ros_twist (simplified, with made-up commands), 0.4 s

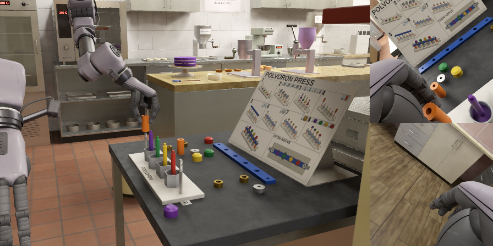R 620 59 124, 0 0 -100, 100 0 0, 96, tips 15 -12 123, 26 105 124, 5 106 125, -16 106 122, -40 102 103. L 97 395 128, 5 1 -100, -8 -100 -2, 15, tips 14 -30 124, 22 -61 126, 5 -59 125, -12 -43 55, -28 -40 51. Base. Camera 1143 117 397, -90 35 -25, 37 93 0

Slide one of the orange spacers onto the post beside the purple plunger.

right_twist: {linear: {x: 0.000, y: 0.000, z: 0.000}, angular: {x: 0.00, y: 0.00, z: 0.00}}
right_gripper: {position: 0.096}
right_thumb: {thumb_x: 0.000, thumb_y: 0.000, thumb_z: 0.000}
right_index: {index_x: 0.000, index_y: 0.000, index_z: 0.000}
right_middle: {middle_x: 0.000, middle_y: 0.000, middle_z: 0.000}
right_ring: {ring_x: 0.000, ring_y: 0.000, ring_z: 0.000}
right_little: {little_x: 0.000, little_y: 0.000, little_z: 0.000}
left_twist: {linear: {x: 0.000, y: 0.000, z: -0.063}, angular: {x: 0.00, y: 0.00, z: 0.00}}
left_gripper: {position: 0.000}
left_thumb: {thumb_x: 0.000, thumb_y: 0.000, thumb_z: 0.000}
left_index: {index_x: 0.000, index_y: 0.000, index_z: 0.000}
left_middle: {middle_x: 0.000, middle_y: 0.000, middle_z: 0.000}
left_ring: {ring_x: 0.000, ring_y: 0.000, ring_z: 0.000}
left_little: {little_x: 0.000, little_y: 0.000, little_z: 0.000}
cmd_vel: {linear: {x: 0.000, y: 0.000}, angular: {z: 0.000}}
